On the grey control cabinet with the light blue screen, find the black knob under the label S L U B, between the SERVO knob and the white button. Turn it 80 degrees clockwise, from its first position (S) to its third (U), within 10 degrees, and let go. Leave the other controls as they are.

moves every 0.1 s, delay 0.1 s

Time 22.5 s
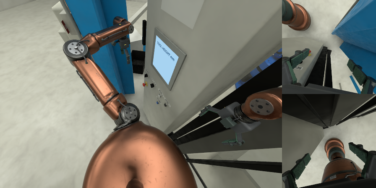C556 R589624281500600500542500409138e620578202 L467636434500600500458500591138e425571355

hold
L499500498501500501500
L498501496502499502494
L496503494504498504500
L494506491505498506490
L492508490507498508500
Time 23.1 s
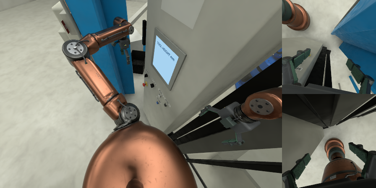C556 R589624281500600500542500409138e620578202 L467636433498600502458497590131e424570353

L490511488509498509488
L489514489511499511500
L488516490513500512488
L489517492514501513500
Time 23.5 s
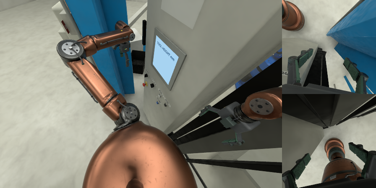C556 R589624281500600500542500409138e620578202 L464640430488599511457484589115e421567348

L490518495514502513488
L493518497514504513500
L494518499514505512487
L496519500513507512500
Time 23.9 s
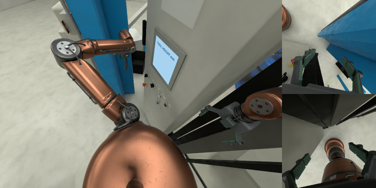C556 R589624281500600500542500409138e620578202 L461645429475593526462466586100e421563345

L497519501513508512487
L498519502513509512500
R500500499 L499519502513509511487
L501518503513510510500
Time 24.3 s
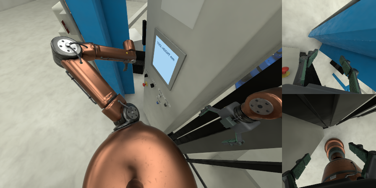C556 R589624281500600500542500409138e620578202 L460651429466585541474450583083e422561345

L503517504513511510486e505501506
L504516504513512510500
L506516504512513510486
L507515504512513509500
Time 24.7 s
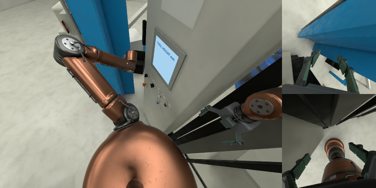C556 R589624281500600500542500409138e620578202 L460656431463574556489437577066e424561347

L508515504512513509487
L509514504511514508500
L509514504511514508487
L509513503511515507500
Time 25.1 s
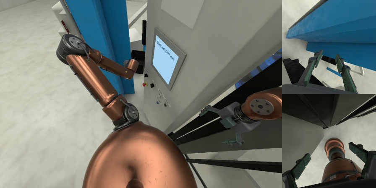C556 R589624281500600500542500409138e620578202 L462660432465563569505428569049e427563350

L509512501511515507493
L510511499510515507500
L510510498510516507500
L511510496510516507500
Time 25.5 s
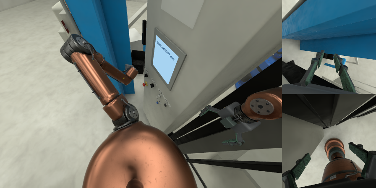C556 R589624281500600500542500409138e620578202 L465664433472553580521422559040e429564354

L511509494510517506500
L512508491509517505500
L512506488509517505500
L513505485508517504500
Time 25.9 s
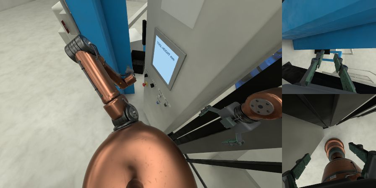C556 R589624281500600500542500409138e620578202 L468667431483542589535418546040e431566357

L514505482508517504500
L515504480508518503500
L515503477507518503500
L515502474507519502500
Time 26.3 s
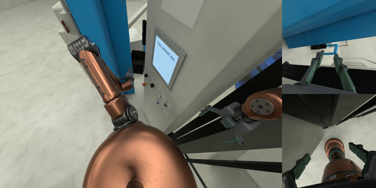C556 R589624281500600500542500409138e620578202 L473668426498534594545417531040e433568360

L515501472507519502500
L515500471507519501500
L516500470506519501500
L516500469506519500500
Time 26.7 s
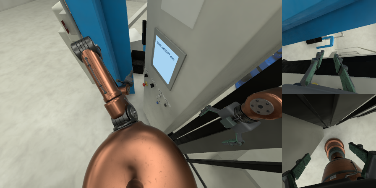C556 R589624281500600500542500409138e620578202 L477669418516527595552416516040e435569362

L515499468505519500500
L515499468505519500500
L516499468505519499500
L516499467505519499500
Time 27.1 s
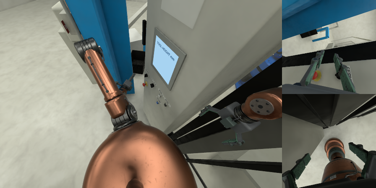C556 R589624281500600500542500409138e620578202 L482668408534522591553415501040e436571364

L517498467505519498500
L516497467504520498500
L516497467504520497500
L515496468504520497500
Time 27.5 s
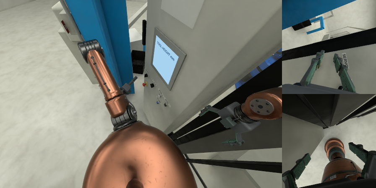C556 R589624281500600500542500409138e620578202 L486668398552518584551415486040e437574366

L516497468504519497500
L516497469504519497500
L517496469504519496500
L517495470504519496500
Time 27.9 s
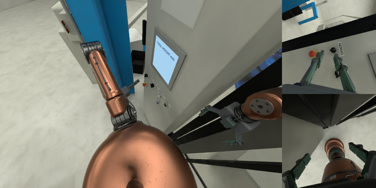C556 R589624281500600500542500409138e620578202 L491667389568513572544414474040e438577368

L517495471504519495500
L516496472504519495500
L514496473503518495500
L513496475503516496500
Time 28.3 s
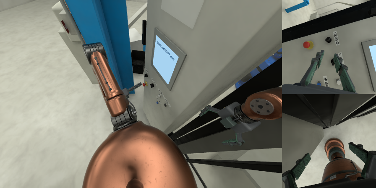C556 R589624281500600500542500409138e620578202 L496666380581506558534414462040e438579369

L511496477502514496500
L509497481502512497500
L507498485502510497500
L505498490
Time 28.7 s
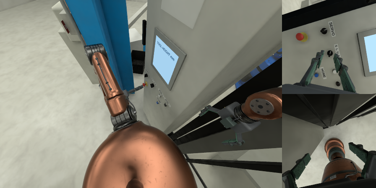C556 R589624281500600500542500409138e620578202 L499665374589502546524413456040e439581370

hold
L501499497
hold
hold
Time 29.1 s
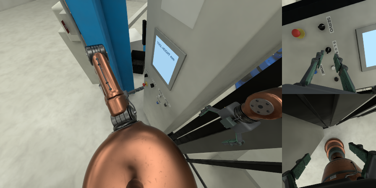C556 R589624281500600500542500409138e620578202 L500664372591500542521413455040e439582370

hold
L500500500500500500490
L502500501
L505500502
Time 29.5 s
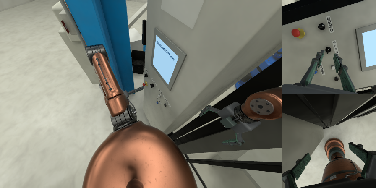C556 R589624281500600500542500409138e620578202 L500664372591500542521413455033e439582371

L507500502
L508500503500501500500
L508500502
L508500502
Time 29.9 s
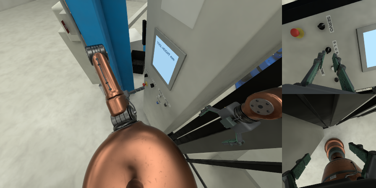C556 R589624281500600500542500409138e620578202 L502665373591500541521413454030e439582371

L508500502
L508501502
L508501502
L508501502
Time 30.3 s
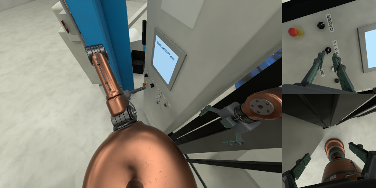C556 R589624281500600500542500409138e620578202 L505665373591500541521413454030e439582371

L508501502
L508501501500501500500
L508502501
L508502501
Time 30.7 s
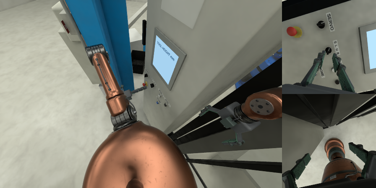C556 R589624281500600500542500409138e620578202 L507665374591500541520413454030e439582371

L507502501
L507501502
L507501502
L508500503
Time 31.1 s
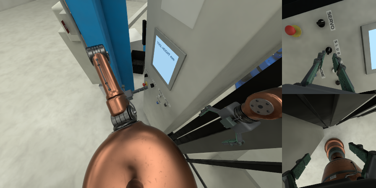C556 R589624281500600500542500409138e620578202 L509666374592500540520413454030e440583371

L508500503
L508500503
L508500502500501500500
L508500502
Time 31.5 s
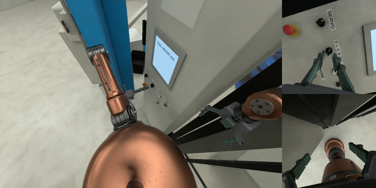C556 R589624281500600500542500409138e620578202 L512666375592500540520413454030e440583372

L508500503
L507500503
L507500504
L507500504
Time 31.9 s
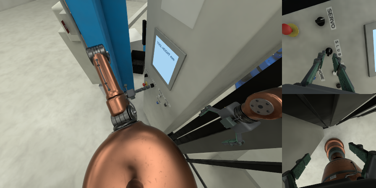C556 R589624281500600500542500409138e620578202 L514666376592500540520413454030e440583372

L508499504
L508500503
L508500503
L508500503
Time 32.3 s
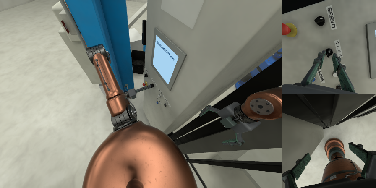C556 R589624281500600500542500409138e620578202 L516666378592500540520413454030e440583372

L508500503
L507499503
L507499503
L507499503
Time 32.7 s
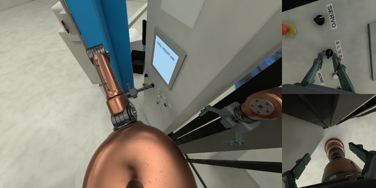C556 R589624281500600500542500409138e620578202 L519666379592500540520413454030e440584372

L507499503
L507499503
L505499503
hold
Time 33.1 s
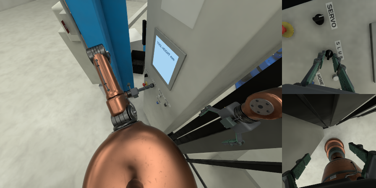C556 R589624281500600500542500409138e620578202 L521666380592500540520413454030e441584372

hold
L501500500
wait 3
L500499499500500500470
hold
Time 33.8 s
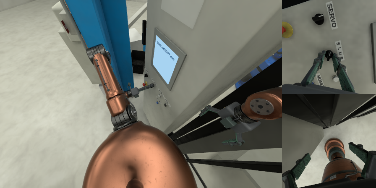C556 R589624281500600500542500409138e620578202 L521666380592500540520413454030e441584372

hold
hold
hold
hold
